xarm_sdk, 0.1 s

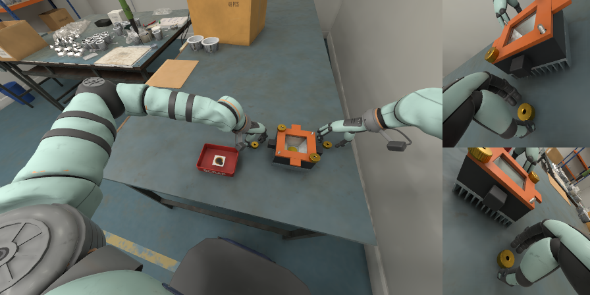R 609 -160 21, -1 0 -100, 20 98 0, 37, tips 12 14 104, 17 65 105, 3 64 105. L 533 76 21, -1 -1 -100, -73 68 0, 37, tips 13 -15 104, 17 -64 105, 4 -64 105. Base. Camera 215 32 466, 49 29 -82, 36 -92 -11
right.set_servo_cartesian([608.8, -160.4, 21.3, 180.0, -0.4, 168.3])
right.set_gripper_position(395)
right.move_thumb(12.2, 14.3, 104.2)
right.move_index(17.2, 64.6, 105.4)
right.move_middle(3.4, 64.3, 105.4)
left.set_servo_cartesian([533.4, 76.3, 21.3, 179.9, -0.5, -132.9])
left.set_gripper_position(387)
left.move_thumb(13.0, -15.0, 104.3)
left.move_index(17.3, -64.4, 104.8)
left.move_middle(3.6, -64.2, 105.4)
base.move(0.0, 0.0, 0.0)

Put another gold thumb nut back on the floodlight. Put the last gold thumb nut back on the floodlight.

right.set_servo_cartesian([608.8, -160.0, 14.5, 180.0, -0.3, 168.2])
right.set_gripper_position(400)
right.move_thumb(12.4, 14.1, 104.2)
right.move_index(17.3, 64.4, 105.4)
right.move_middle(3.4, 64.4, 105.4)
left.set_servo_cartesian([533.7, 75.9, 14.7, 180.0, -0.4, -132.9])
left.set_gripper_position(395)
left.move_thumb(13.1, -14.7, 104.3)
left.move_index(17.3, -64.2, 104.8)
left.move_middle(3.6, -64.5, 105.4)
base.move(-0.1, -0.1, 0.0)
